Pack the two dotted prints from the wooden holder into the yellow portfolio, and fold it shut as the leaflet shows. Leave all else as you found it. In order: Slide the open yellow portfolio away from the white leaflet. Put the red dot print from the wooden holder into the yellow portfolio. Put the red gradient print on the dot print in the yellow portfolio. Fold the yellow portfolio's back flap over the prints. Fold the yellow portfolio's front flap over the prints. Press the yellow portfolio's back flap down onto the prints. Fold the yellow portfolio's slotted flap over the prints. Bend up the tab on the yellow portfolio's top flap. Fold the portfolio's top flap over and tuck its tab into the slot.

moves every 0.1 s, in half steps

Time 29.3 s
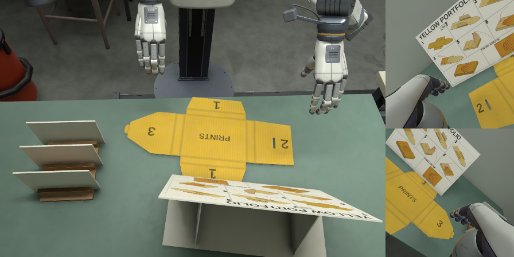C560 R480658401500600500505500400096t515488623i521606624m504606625r487607622l472604602e398631434 L579656370500600500494500600096t515512623i521394624m504394625r487393622l472396602e625658441

hold
Rt507504501i500503499m500501500
Rt537527501i501509496m500509499r500504499
Rt557557487i503525486m500522495r499513495l497504497
Rt548581466i505530479m500538483r497528485l494509493
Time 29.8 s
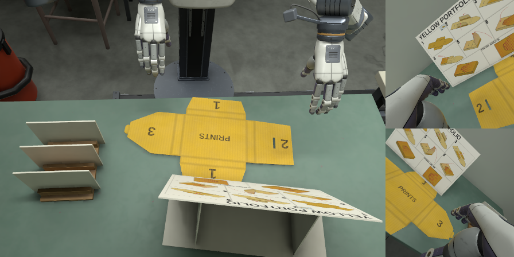C560 R480658401500600500505500400087t554514623i522616620m504618624r487612620l471605602e398631434 L579656370500600500494500600096t515512623i521394624m504394625r487393622l472396602e625658441

Rt508585454i504527478m500534480r496530480l490516486
Rt485559465i503515485m501520484l491516485
Rt480529483i501505495m501508492r498509492l495507493
Rt488509496i499500501m500501499l498502497
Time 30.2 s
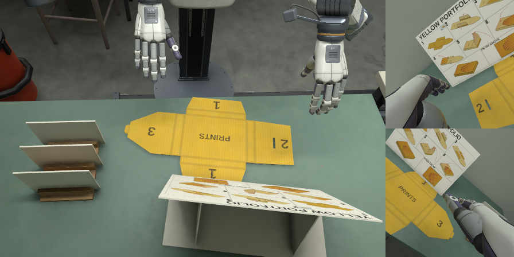C560 R480658401500600500505500400031t563600576i526640602m505652604r483642600l462620589e398631434 L579656370500600500494500600096t515512623i521394624m504394625r487393622l472396602e625658441

Rt495493506i493476518m499479515r500489509l499498501
Rt493478512i491442527m499425519r502448521l502477512
Rt484464510i493422519m501400483r506409498l510438506
Rt472457500i497440505m503424454r507417458l515426475
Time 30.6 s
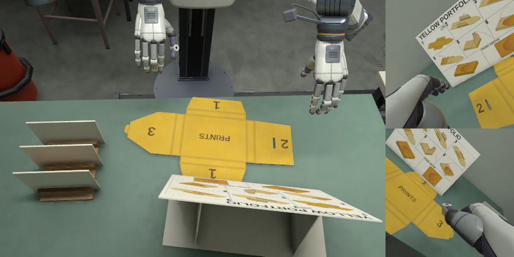C560 R480658401500600500505500400000t550581588i516584629m504574619r487584619l466587605e398631434 L579656370500600500494500600096t515512623i521394624m504394625r487393622l472396602e625658441

Rt473465494m502470456r504455451l511452456
Rr502490471l507485468
Rt493492498i500497499m500499494r500499492l503499487
Rt496496498i501496499r500500495l501500495
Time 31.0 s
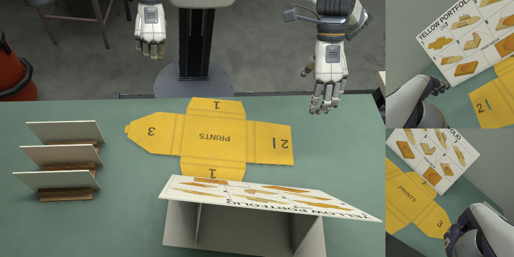C560 R480658401500600500505500400000t524547582i516553626m506544575r490540570l477538563e398631434 L579656370500600500494500600096t515512623i521394624m504394625r487393622l472396602e625658441

Ri501496499
R504504502504500498500
R510508505509500495500i500497499
R515514507513502489500
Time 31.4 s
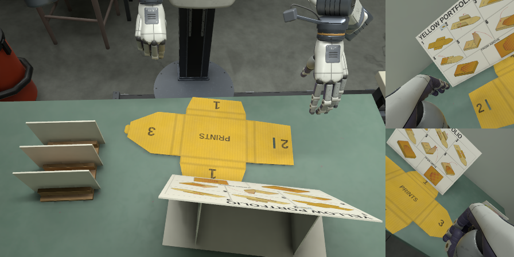C560 R481659401501600503505503400000t521544581i517549625m506543574r490540567l478538560e398632434 L579656370500600500494500600096t515512623i521394624m504394625r487393622l472396602e625658441

R523518510520502484500i500499500
R529522513526502480500
R536522518533504475500
R544522524539506472500e505522492
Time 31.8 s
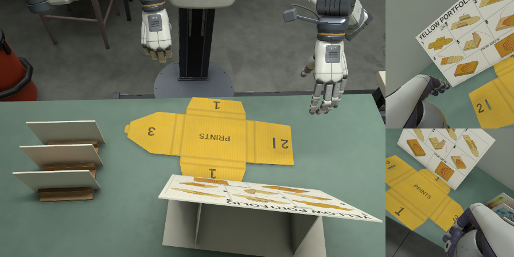C560 R487663404515597519505519402000t521544581i517548625m506543574r490540567l478538560e399636432 L579656370500600500494500600096t515512623i521394624m504394625r487393622l472396602e625658441

R549518529543508466500e505524494
R557512534550508461500e502526496
R563502536554510457500e507530493
R567490537561514454500e509534493
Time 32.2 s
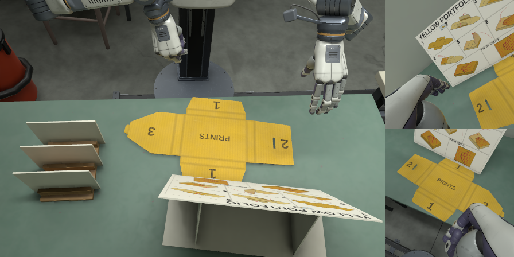C560 R499665412540579547508548413000t521544581i517548625m506543574r490540567l478538560e401641431 L579656370500600500494500600096t515512623i521394624m504394625r487393622l472396602e625658441

R569476535565518452500e511534493
R570462529571520451500e511538493
R567446518577524449500e511540495
R560434504586528446500e508546499
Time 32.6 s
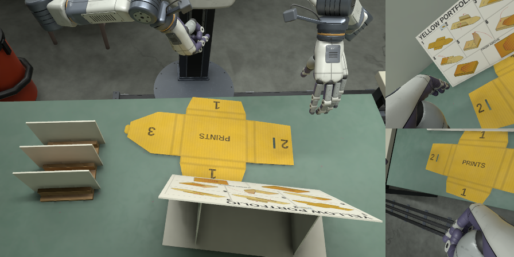C560 R514656419567531567520580443000t521544581i517548625m506543574r490540567l478538560e403648429 L579656370500600500494500600096t515512623i521394624m504394625r487393622l472396602e625658440

R552424481591532446500e508548501
R540420456597534449500e510550501
R527420430603536450500e508552505
R511426405607536450500e510550505
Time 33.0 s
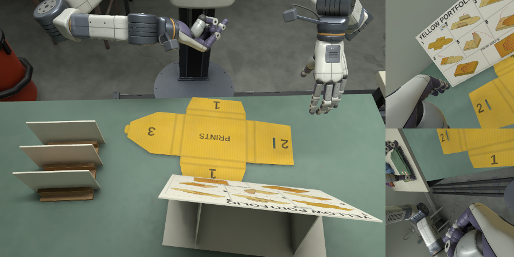C560 R523637411580464547544590494000t521544581i517548625m506543574r490540567l478538560e405657429 L579656370500600500494500600096t515512623i521394624m504394625r487393622l472396602e625658441

R497438383613536451500e511554507
R484450370615534453500e511554509
R478464369615532455500e511546507
R478476377615528457500e510534505
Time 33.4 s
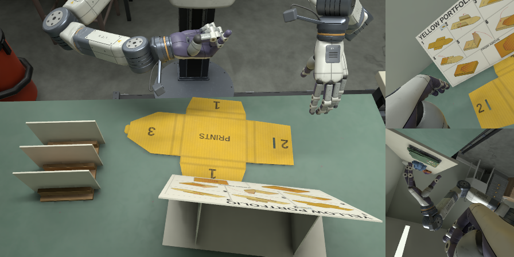C560 R521625384566426483573556540000t521544581i517548625m506543574r490540567l478538560e407667431 L579656370500600500494500600096t515512623i521394624m504394625r487393622l472396602e625658441

R480490392614524461500e510526503
R486506410614520465500e512520501
R495526429611514470500e512516499
R501544446611510476500
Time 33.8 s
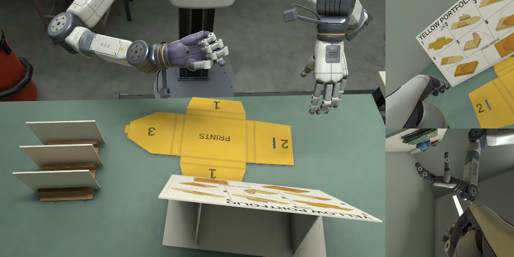C560 R517627362543451424587498550000t521544581i517548625m506543574r490540567l478538560e409670431 L579656370500600500494500600096t515512623i521394624m504394625r487393622l472396602e625658441

R502560458612506481500
R497568472610506484500
R488566481606508486500e494486497
R477562490602512488500e494484497
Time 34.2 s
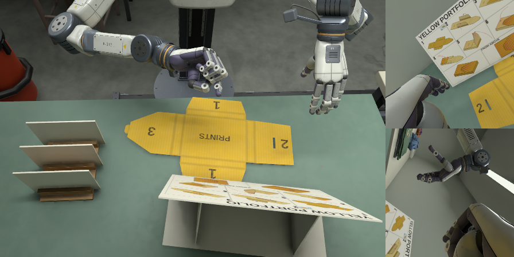C560 R516642355536513408586456528000t521544581i517548625m506543574r490540567l478538560e409669430 L579656370500600500494500600096t515512623i521394624m504394625r487393622l472396602e625658441

R470554497598516485500e492478497
R465546505590520486500e490472497
R463540511584524486500e490470497
R464534517578524487500e488472499
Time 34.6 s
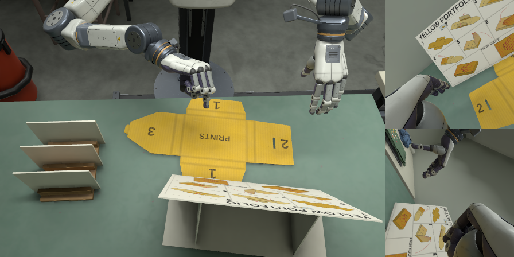C560 R509654356530564429581444483000t521544581i517548625m506543574r490540567l478538560e407665430 L579656370500600500494500600096t515512623i521394624m504394625r487393622l472396602e625658441

R466530521569524489500e490474499
R467526525565526492500e490476499
R469520527557524493500e490478501
R471516527549524495500
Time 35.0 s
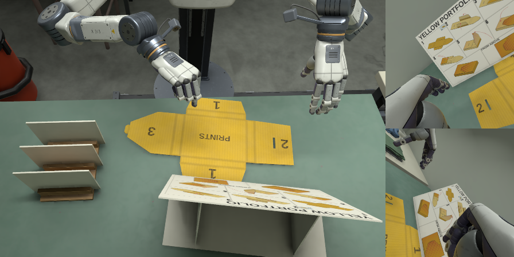C560 R503660362525588459571455446000t521544581i517548625m506543574r490540567l478538560e405660430 L579656370500600500494500600096t515512623i521394624m504394625r487393622l472396602e625658440

R476512524541522496500
R480510522534518497500
R482508516528514499500
R487506513522512500500
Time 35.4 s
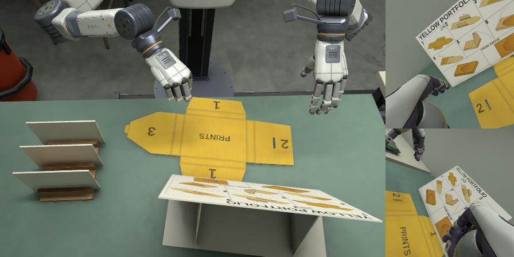C560 R498663367524595479562468428000t521544581i517548625m506543574r490540567l478538560e404658430 L579656370500600500494500600096t515512623i521394624m504394625r487393622l472396602e625658441

R491504509514508499500
R495500506508504499500
R498500504
hold
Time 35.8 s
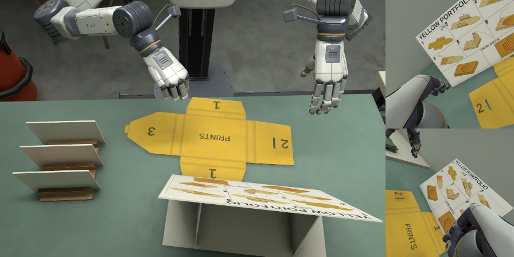C560 R497663369524596485558474423000t521544581i517548625m506543574r490540567l478538560e404657430 L579656370500600500494500600096t515512623i521394624m504394625r487393622l472396602e625658441

hold
R500502498 Lt500499500i500501500m500501500r500501500l500501500
R505504494 L496500496498502500500t500489501i500512501m500512500r500512500l500509505
R509510489 L491500489494502501500t500488501i500514501r500512500l500508504
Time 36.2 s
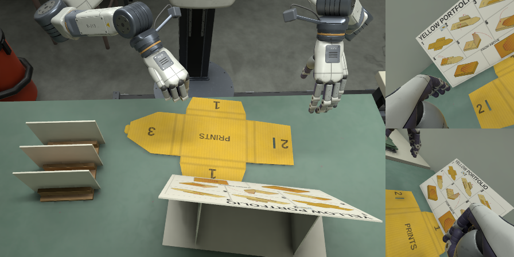C560 R497664368524596485559474423000t521544581i517548625m506543574r490540567l478538560e404657430 L578656369500600499495501600088t515505624i521403625m504401625r487401622l472401605e625658440

R518520482 L484502478488504501500t500486501i500513500m500512500r500512500
R527530472 L477504470484506502500t500487500i500512500m500512500r500512500l501511503
R536538459 L470504461478510504500t500488500i500512500m500512500r500512500l500513502
R543546452e540510476 L464504454474512504500t500488500i500512500m500512500r500512500l500512501
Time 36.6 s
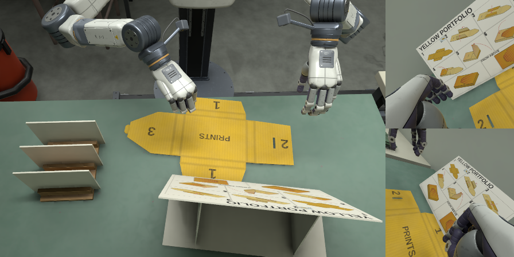C560 R503670362524596485559474423000t521544581i517548625m506543574r490540567l478538560e409660427 L573657362498599487500513599057t515489624i521419625m504416625r488416622l473418610e623660440

R545552448500502500500e547512474 L463506450472512503500t500489500i500512500m500512500r500512500
R547552446e553518475 L461506448470512503500t500490500i500512500m500512500r500512500l500508499
R545552448 L461506448469512505500t500491500i500511500m500512500r500512500l500509499
R545552448498500500500 L459506448469512505500t500490500i500505500m500505500r500505500l500510500
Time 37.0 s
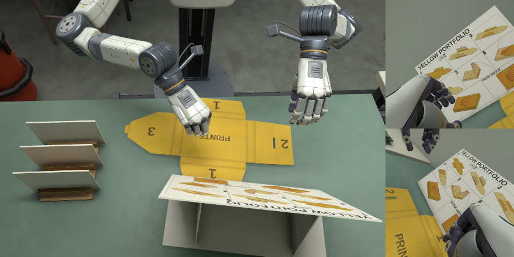C560 R512680352523596486558474423000t521544581i517548625m506543574r490540567l478538560e419663422 L565658351493594467508533594029t515477625i521434626m504432626r488431622l473429609e620665439

R539550453 L461506448469512505500t500497500i500503500m500505500r500505500l500505500
R532550459 L461506448470512503500t500496500l500503500
R522550464 L461508448470512503500t500497499i500503499r500503500
R515550471 L461508448471512505500t501490498i500506499m500503499
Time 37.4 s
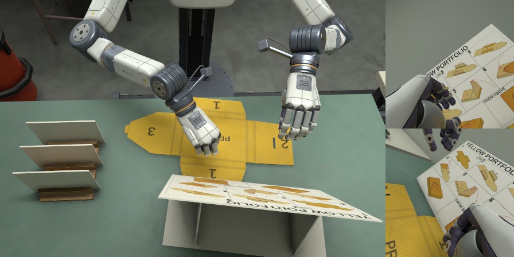C560 R518690343523596485558474423000t521544581i517548625m506543574r490540567l478538560e428667419 L557659340488586450514552584020t515471624i521437625m504435625r488435622l473433609e616671438

R508548477 L461508448471512505500t500497499i500502499m500501499
R504546480 L461506446469512505500t500494498i500502499m500502499
R503534486 L457508446472512503500t499504501i500497501m500499501
R503522490 L453508445474510504500i500497501
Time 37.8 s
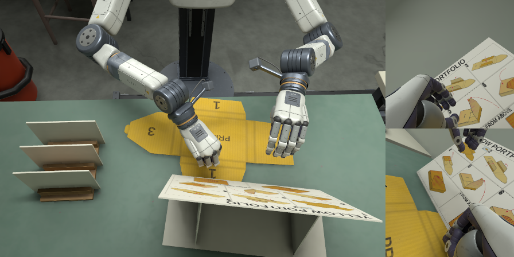C560 R519699340523596485558474423000t521544581i517548625m506543574r490540567l478538560e432670419 L548660328481574436519567571016t515468623i521438625m504436625r488435622l473433609e609676436

R501510494 L453508447480508502500
L454510451484506502500
L458508456
L458508460496502502500
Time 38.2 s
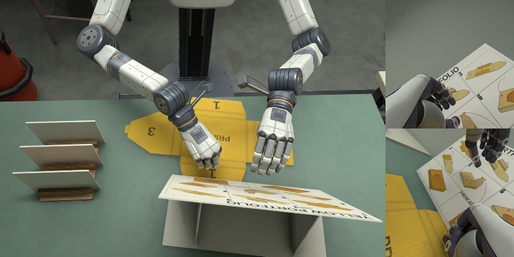C560 R519699339523596485558474423000t521544581i517548625m506543574r490540567l478538560e432671419 L539661319477568430521574564020t515471624i521436625m504435626r488435622l473433609e600678432

L459506462
L461506466
L470504473
L480502482
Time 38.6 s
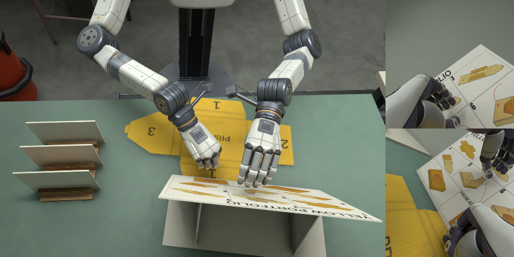C560 R519699339523596485558474423000t521544581i517548625m506543574r490540567l478538560e432671419 L532662312477567430521574564020t515471624i521436625m504435626r488435622l473433609e591676428

hold
hold
L500500500
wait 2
R500508502 L500500496
